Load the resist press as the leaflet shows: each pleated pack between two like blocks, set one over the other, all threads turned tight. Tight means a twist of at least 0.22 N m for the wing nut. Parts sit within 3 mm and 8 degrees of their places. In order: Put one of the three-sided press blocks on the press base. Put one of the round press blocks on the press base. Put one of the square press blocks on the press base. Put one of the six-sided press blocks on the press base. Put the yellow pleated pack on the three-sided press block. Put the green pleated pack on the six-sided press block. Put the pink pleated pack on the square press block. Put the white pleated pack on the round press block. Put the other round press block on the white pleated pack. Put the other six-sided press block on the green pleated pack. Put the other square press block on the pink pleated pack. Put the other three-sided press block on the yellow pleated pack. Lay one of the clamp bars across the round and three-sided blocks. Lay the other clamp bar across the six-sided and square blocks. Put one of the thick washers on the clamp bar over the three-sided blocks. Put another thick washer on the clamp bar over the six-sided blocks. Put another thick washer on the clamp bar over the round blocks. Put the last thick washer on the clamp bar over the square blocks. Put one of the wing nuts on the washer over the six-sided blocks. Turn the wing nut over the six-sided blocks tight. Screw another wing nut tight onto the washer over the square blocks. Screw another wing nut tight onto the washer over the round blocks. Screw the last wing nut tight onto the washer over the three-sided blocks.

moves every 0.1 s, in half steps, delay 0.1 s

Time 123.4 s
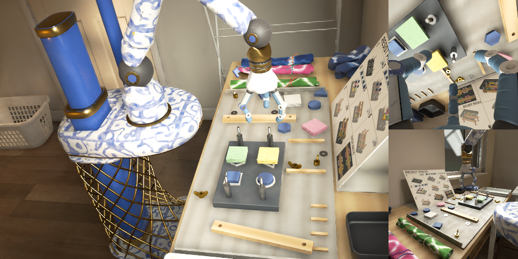C536 R531668490499600500599501516080t500452647i542524647m459524646e472563522

R601542548499560498500
R599550547501558498500
R593556542501554496500
R581560537499548496500
R569560532499540498500
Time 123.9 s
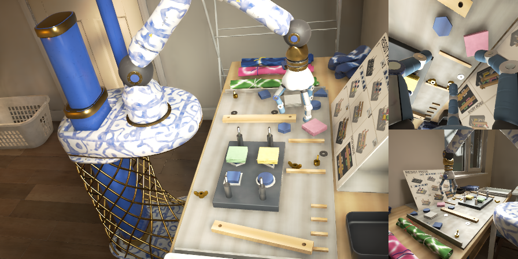C536 R557681503499600500593501463080t500452647i542524647m459524646e493579529

R548550522501528498500
R526538511501516498500
R509520504
hold
R499502498499500498500
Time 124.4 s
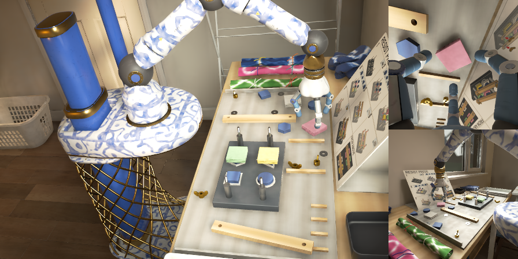C536 R566691507499600500585501447080t500452647i542524647m459524646e500587530

R499500498
R500502500
R498514501
R498526501
R498532501
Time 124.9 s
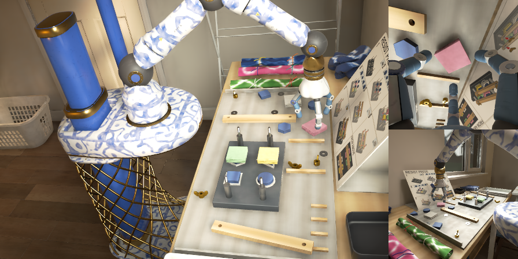C536 R566693507500600500585500447080t500452647i542524647m459524646e500588530

R499530498
R499524498
R500516500
R498508501
hold
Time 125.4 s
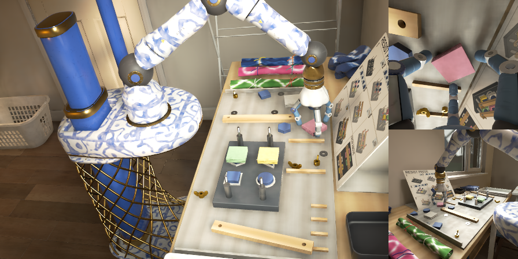C536 R566699507500600500585500447080t500452647i542524647m459524646e502591530

R500500500
hold
Rt500503500i498499500m502498501
Rt500509500i493496500m507496501
Rt500512500i490494500m510494500
Rt500511500i490494500m510494500
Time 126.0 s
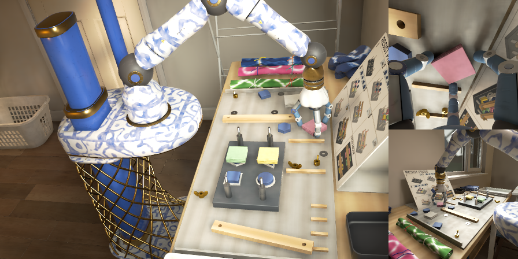C536 R565700507500600500585500447067t500459647i536521647m464521647e502591530

Rt500502499i496498499m504497499
Rt500505498i494497498m508494498
R500498500t500508497i491495497m511492496
R500494500
R500486500
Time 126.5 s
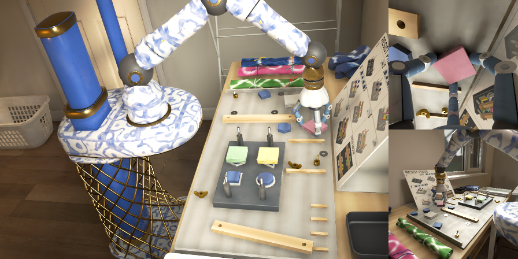C536 R566699507500600500585500447062t500461646i533519646m465521646e502591530

R495466497500502500500
R487446491500504500500
R469424478500508500500
R447414461500516500500e450438500
R426420446500522500500
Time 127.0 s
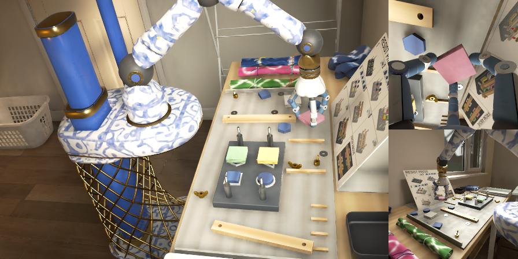C536 R559683502501600500581499441062t500461646i533519646m465521646e494580530

R412434438501526502500m510492497
R403452430501530502500
R398466427501532502500
R396478426501532502500
R395488424501530502500
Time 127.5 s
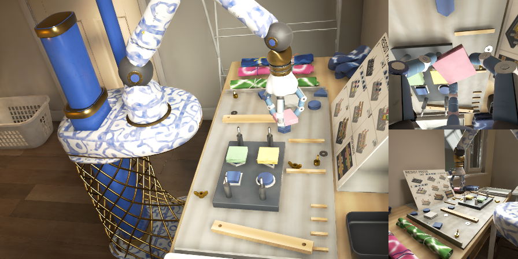C536 R534671484501600500562499422062t500460646i533519646m465520646e477565524

R393498424501530502500m509491497
R395508424499532502500
R398520425499532502500
R401534428501530502500
R411550436501526502500
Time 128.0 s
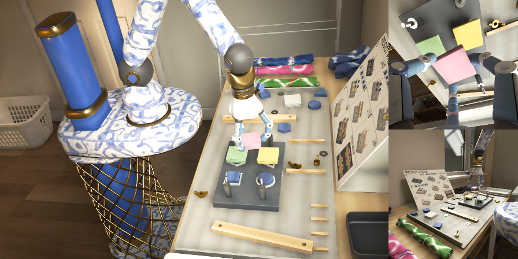C536 R506675463501600501537500407062t500460646i533519646m465520646e470562516

R427560448499522502500
R456558469498514501500
R479548485
R493526496
hold
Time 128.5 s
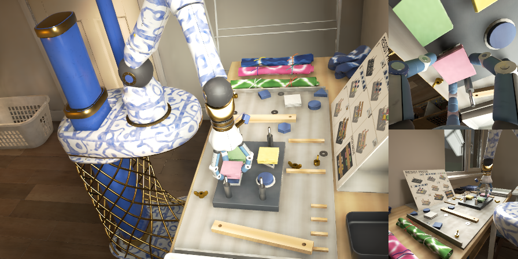C536 R495688455500600500527500404062t500460646i533519646m465520646e474566507

R500500500
hold
hold
hold
R501504502
R501510502500498500500i494495499m510492498
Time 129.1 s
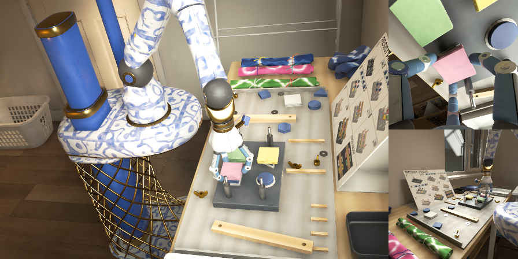C536 R495688455500600500527500404062t500460646i533519646m465520646e474566507

R500512500
R500508500
R502504499
hold
hold
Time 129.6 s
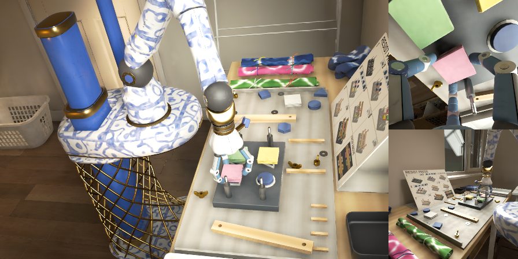C536 R495690456500600500528500404062t500460646i533518646m465520646e475567506

hold
R500500500t500505499i497498499m505496499
Rt500501500i499500500m501500500
Rt500499500i501500500m499500500
Rt500498500i501501500m499500500
Rt500498500i502501500m498501500
Rt500497500i503502500m498501500
R500498500t500494500i507504500m494503500
R500492500m495503500
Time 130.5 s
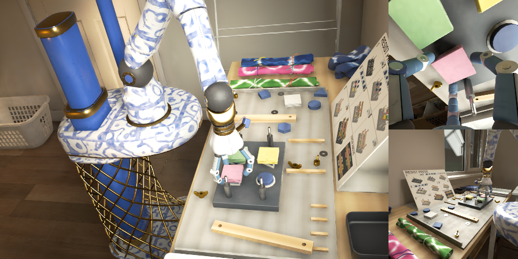C536 R495690455500600500528500404072t500455646i537521646m461522647e475567506

R501474504i505503500m497502500
R505456511e483482530
R519442532
R537434556500498500500
R551444577500496500500
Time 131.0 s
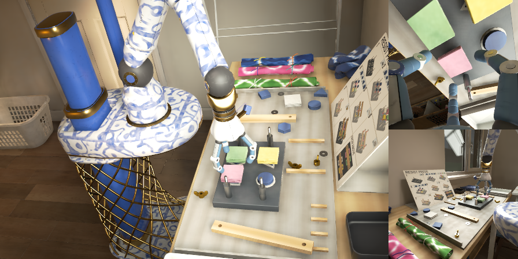C536 R500678462501600500529499404080t500452646i542523646m458524647e469562516

R559462591
R565478598501496502500
R568488601
R568498601502496499500
R566504600
